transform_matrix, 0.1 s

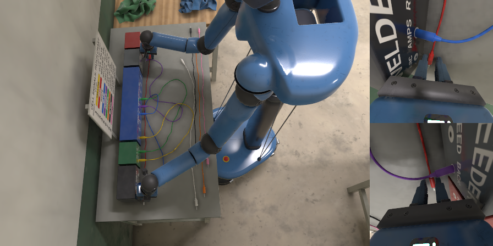R 538 -360 874, 9 -18 -98, 99 -11 11, 23. L 557 478 876, 28 12 -95, -96 1 -28, 23. Base. Camera 276 700 2343, 4 -38 -92, -100 4 -6
right matrix: 0.124 0.988 0.094 0.538 0.978 -0.106 -0.180 -0.360 -0.168 0.114 -0.979 0.874; gripper: 0.023
left matrix: 0.019 -0.961 0.277 0.557 -0.993 0.014 0.116 0.478 -0.115 -0.277 -0.954 0.876; gripper: 0.023
base: 0.000 0.000 0.000

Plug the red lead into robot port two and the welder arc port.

right matrix: 0.124 0.988 0.096 0.538 0.978 -0.105 -0.180 -0.359 -0.167 0.116 -0.979 0.867
left matrix: 0.020 -0.960 0.279 0.559 -0.993 0.014 0.116 0.477 -0.115 -0.279 -0.953 0.867
